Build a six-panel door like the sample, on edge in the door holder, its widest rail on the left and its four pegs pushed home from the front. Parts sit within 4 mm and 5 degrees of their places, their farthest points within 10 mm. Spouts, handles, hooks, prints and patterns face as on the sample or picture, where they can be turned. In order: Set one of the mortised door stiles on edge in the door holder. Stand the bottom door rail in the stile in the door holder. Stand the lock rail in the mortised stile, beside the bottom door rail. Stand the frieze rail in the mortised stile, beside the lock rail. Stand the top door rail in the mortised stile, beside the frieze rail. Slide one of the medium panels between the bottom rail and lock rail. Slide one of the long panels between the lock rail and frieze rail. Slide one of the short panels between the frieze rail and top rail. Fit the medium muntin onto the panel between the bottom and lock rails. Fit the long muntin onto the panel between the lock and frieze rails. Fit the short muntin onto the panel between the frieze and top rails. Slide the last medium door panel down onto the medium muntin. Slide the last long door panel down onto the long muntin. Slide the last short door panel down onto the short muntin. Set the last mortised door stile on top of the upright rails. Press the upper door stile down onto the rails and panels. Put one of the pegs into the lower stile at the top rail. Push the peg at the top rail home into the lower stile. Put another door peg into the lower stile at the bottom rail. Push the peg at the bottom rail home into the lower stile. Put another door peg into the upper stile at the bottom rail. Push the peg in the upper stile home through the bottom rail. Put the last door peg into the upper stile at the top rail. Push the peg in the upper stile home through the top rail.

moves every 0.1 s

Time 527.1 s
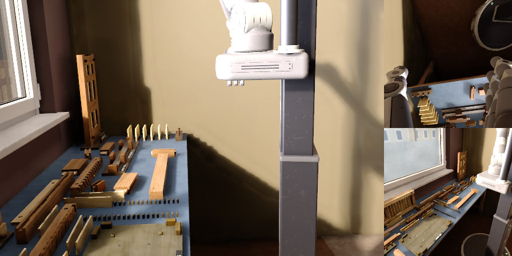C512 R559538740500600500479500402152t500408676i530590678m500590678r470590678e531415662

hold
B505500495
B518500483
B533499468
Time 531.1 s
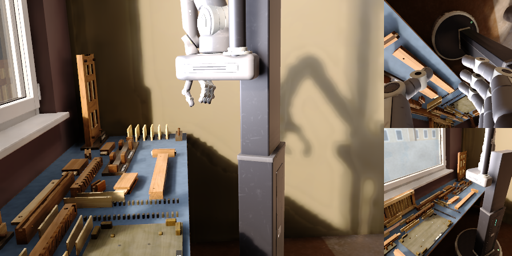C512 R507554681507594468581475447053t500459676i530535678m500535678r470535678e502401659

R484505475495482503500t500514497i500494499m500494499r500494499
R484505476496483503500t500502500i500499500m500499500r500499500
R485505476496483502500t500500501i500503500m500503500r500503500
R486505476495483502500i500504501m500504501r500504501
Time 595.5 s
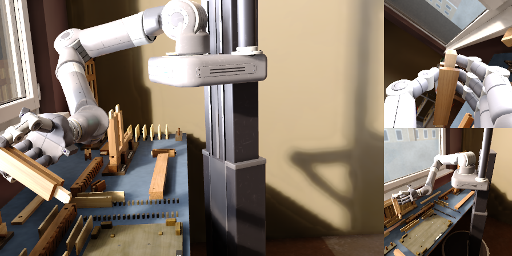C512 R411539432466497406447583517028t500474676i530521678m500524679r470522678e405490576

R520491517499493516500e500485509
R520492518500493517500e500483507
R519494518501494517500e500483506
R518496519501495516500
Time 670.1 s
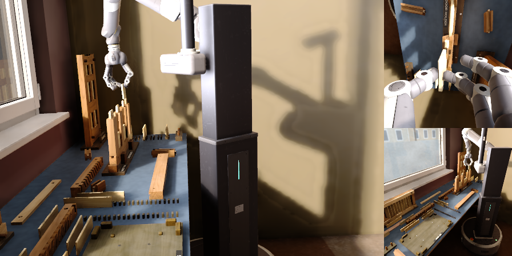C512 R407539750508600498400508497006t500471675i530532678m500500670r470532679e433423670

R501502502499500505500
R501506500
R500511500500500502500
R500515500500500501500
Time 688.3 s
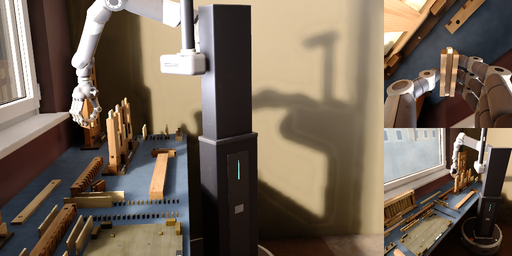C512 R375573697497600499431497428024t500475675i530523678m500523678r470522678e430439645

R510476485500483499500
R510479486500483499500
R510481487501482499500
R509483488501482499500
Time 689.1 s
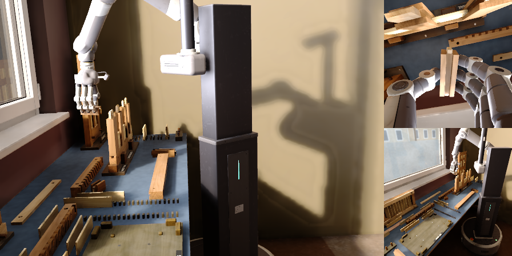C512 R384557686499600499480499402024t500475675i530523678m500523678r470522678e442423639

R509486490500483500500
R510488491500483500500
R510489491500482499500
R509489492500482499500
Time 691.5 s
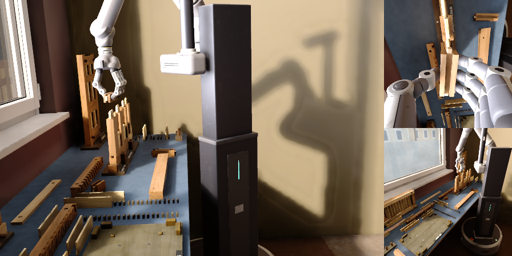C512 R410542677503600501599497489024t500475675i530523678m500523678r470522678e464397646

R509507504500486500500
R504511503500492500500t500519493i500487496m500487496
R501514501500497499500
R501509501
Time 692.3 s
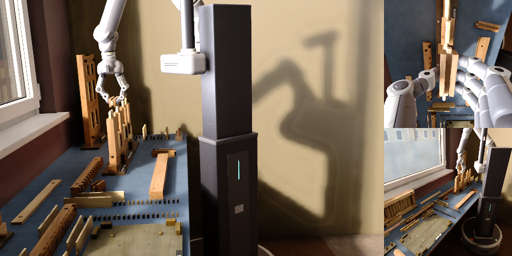C512 R413547679504600501600496503024t500475676i530523678m500522678r470522678e461399648

R499500499
hold
hold
hold
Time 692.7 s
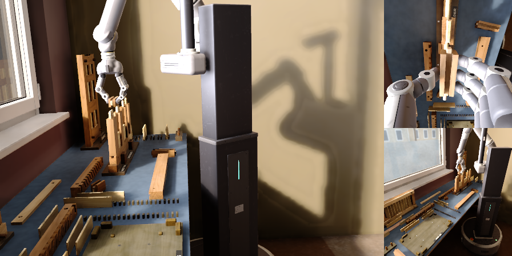C512 R412547679504600501600496503024t500475676i530523678m500522678r470522678e461399648

R500506501
R500511502501499500500
R500513502
R499512501
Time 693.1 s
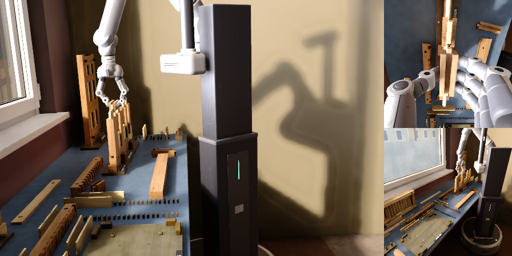C512 R412552679504600502600496504024t500475676i530523678m500522678r470522678e458402647

R500511500
R501510500
R500509500i500488496r500489497
R500507500
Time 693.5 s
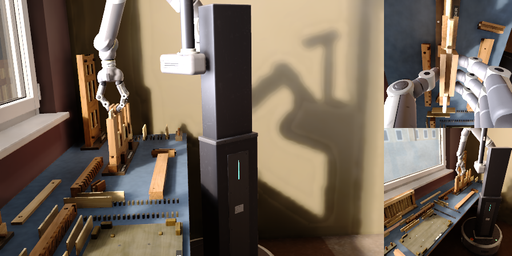C512 R412556679504600502600496504024t500475676i530523678m500522678r470522678e454404648

R500504500
hold
hold
R500502500
R500505500
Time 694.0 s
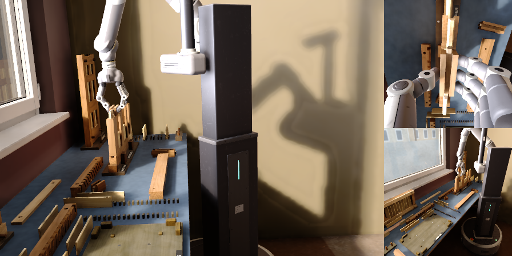C512 R412557679504600502600496504024t500475676i530523678m500522678r470522678e453405648

R500506500
R500505500
R500505500
R500504500
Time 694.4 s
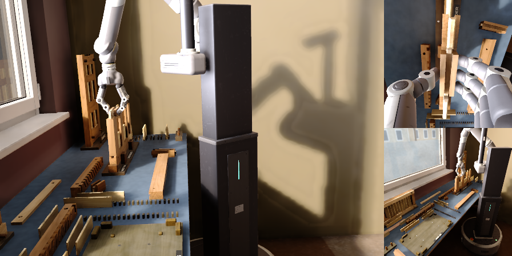C512 R412560679504600502600496504024t500475676i530523678m500522678r470522678e452407648

R500503500
R501501500
hold
hold
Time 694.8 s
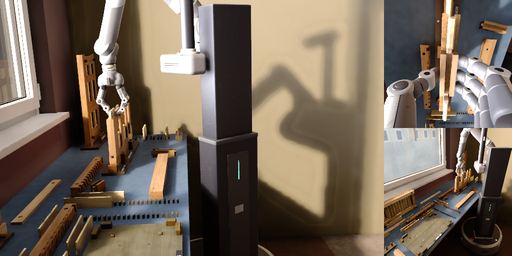C512 R412561679504600502600496504024t500475676i530523678m500522678r470522678e451407648

R500506500499500500500
R500514501
R500520501499500500500
R500523500
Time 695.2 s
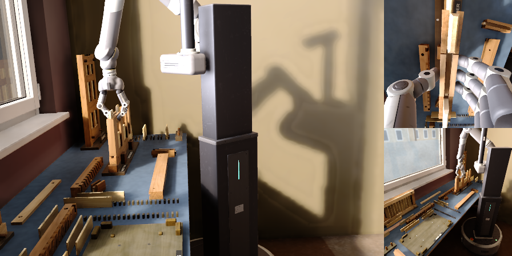C512 R412567679504600501600496504024t500475676i530523678m500522678r470522678e447410650

R500526500499500500500
R501527500
R501525500
R500521500
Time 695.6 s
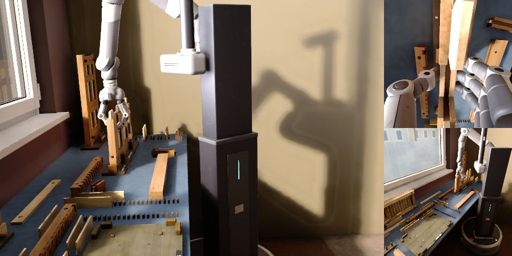C512 R412578679505600500600495504024t500475676i530523678m500522678r470522678e440418653

R500515500
R500510500
R500507500
R501506500
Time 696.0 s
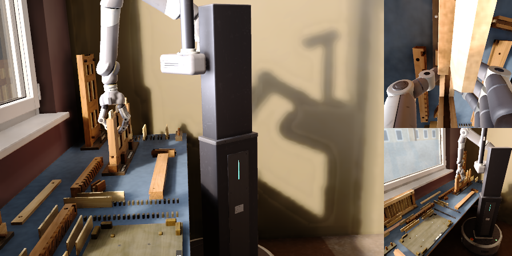C512 R412582679504600500600496504024t500475676i530523678m500522678r470522678e436422655

R501504500
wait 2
Rt500510497i500494498m500494498r500494498
Rt500499500i500499500m500499500r500499500
Rt500499500i500501500m500501500r500502500
R500504500t500498500i500503500m500503500r500503500
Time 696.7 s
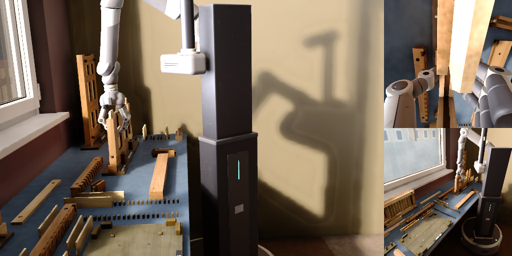C512 R412583679504600500600496504027t500473676i530523678m500523678r470523678e436422655

Rt500497500i500504500m500504500r500504500
Rt500494500i500507500m500507500r500507500
Rt500494500i500505500
Rt500497500
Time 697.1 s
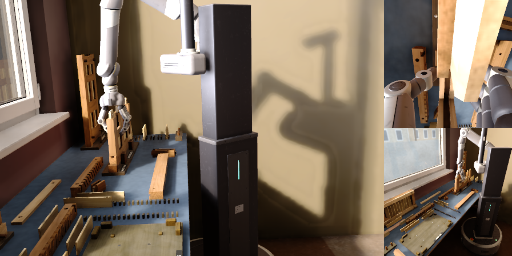C512 R412584679504600500600496504038t500469676i530529678m500529678r470529678e436422655

R500500500m500501500
hold
R500496500
R500488500
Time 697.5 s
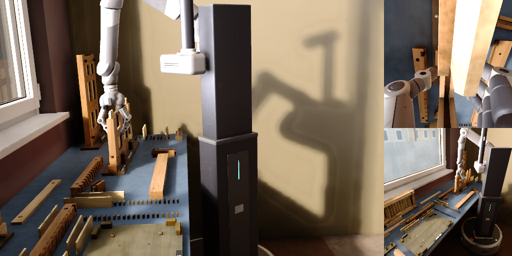C512 R412582679504600500600496504040t500467676i530530678m500531678r470531678e436422655

R501478500
R501469500
R500461500
R500455500
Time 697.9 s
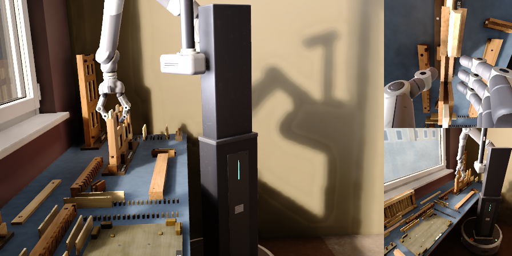C512 R412567679504600500600496504040t500467676i530530678m500531678r470531678e445412652

R500455500
R501459500
R500468501
R500478500
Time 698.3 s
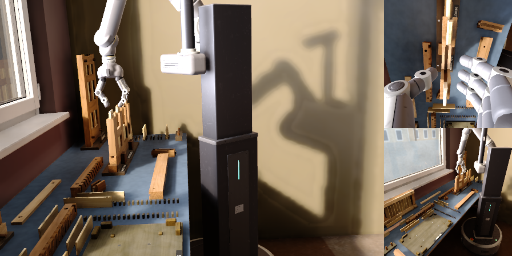C512 R412550679504600500600496504040t500467676i530530678m500531678r470531678e457401649

R500488500
hold
R500499500
hold
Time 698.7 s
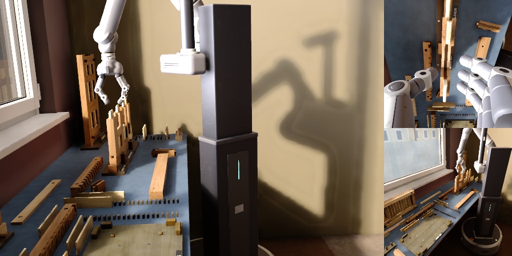C512 R412548679504600500600496504040t500467676i530530678m500531678r470531678e459400649

R500500500
R501499504500501500500t500496500i500504500m500504500r500504500
R503498512500504500500
R507495522500507500500
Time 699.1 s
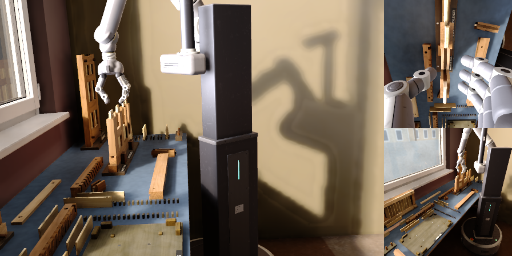C512 R413548683504600500600496500046t500465676i530534678m500534678r470534679e459399650

R511492532500509501500
R513491540500511501500
R515490546501514500500
R517492546501516500500
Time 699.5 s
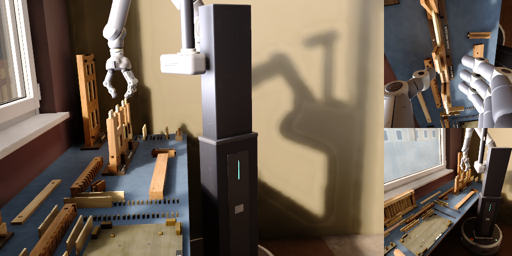C512 R419543701503600500598497480048t500464676i530534678m500534678r470535679e460397658

R518496543500517500500
R519499539500517500500
R519503535501517500500
R518506529501518500500
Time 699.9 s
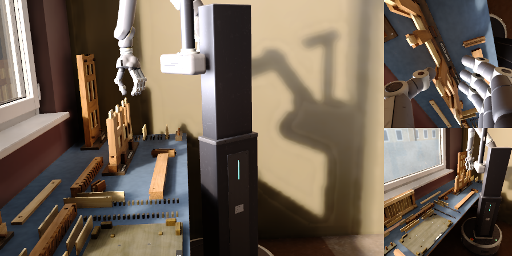C512 R426544718503600499589497455048t500464676i530534678m500534678r470535679e457397666

R518509524501518500500
R519512520501517500500
R519515516500517500500
R518517513500517501500
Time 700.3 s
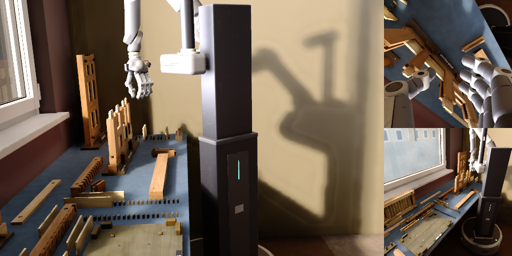C512 R434550727502600498573497432048t500464676i530534678m500534678r470535679e453400673

R519518511500517500500
R519519508500518500500
R518522505501518500500
R518524502501517500500e488513516
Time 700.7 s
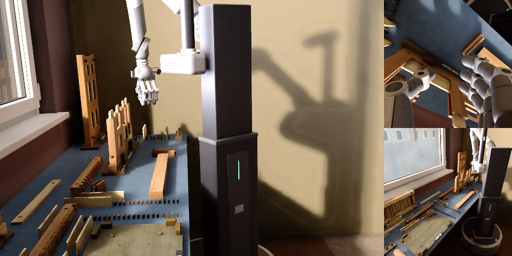C512 R443559730502600498552498415048t500464676i530534678m500534678r470535679e448404681

R519526498500517500500e488514519
R518529494500517501500e490515523
R518532490500517501500
R517533486500517500500e492517530
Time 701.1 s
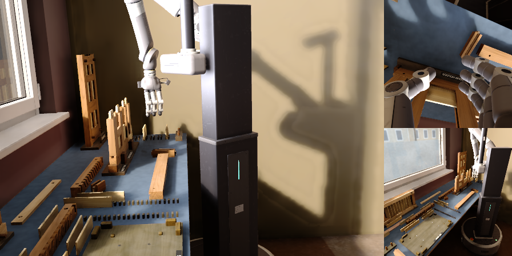C512 R451573727501600498527498404048t500464676i530534678m500534678r470535679e443412690

R515532482499515500500e490520526
R514532480499513500500e482528510
R514534476500513500500e472538492
R513535473500513501500e469544485
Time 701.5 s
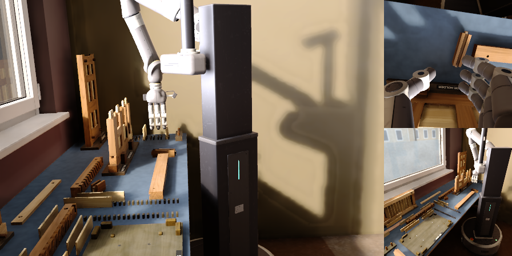C512 R458588717501600497506497400048t500464676i530534678m500535678r470535679e434425695

R511533475500512501500
R510530478500511500500
R508523482500508500500
R505515488500505501500
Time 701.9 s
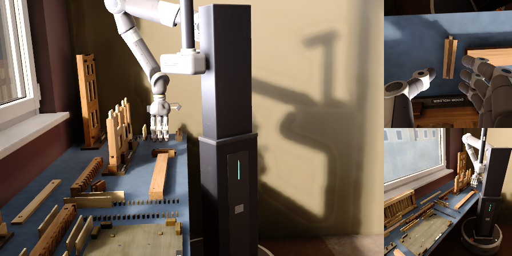C512 R462601708500600497492497400048t500464676i530534678m500535678r470535679e425441689

R503508494
hold
hold
hold
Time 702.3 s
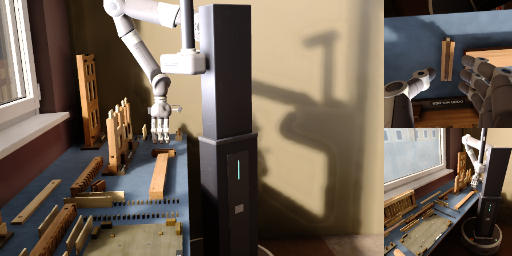C512 R462602708499600497491497400048t500464676i530534678m500535678r470535679e424444689

R500507500t500503500i500497500m500496500r500496500
R501515500500501500500t500505500i500495500m500495500r500494500
R501520500t500505500m500495500
R501521500t500505500i500495500m500496500r500495500
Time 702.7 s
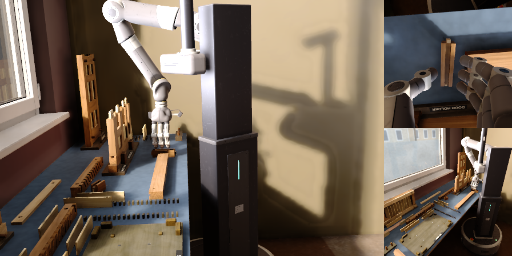C512 R462609708499600497490497401039t500468676i530530678m500530678r470530679e422451689

R501519499t500505499i500498500m500497499r500497499
R501517500t500502500i500498500m500498500
R500514500t500505499i500498500m500497500r500497499
R500511500t500500501i500499500m500499500r500500501
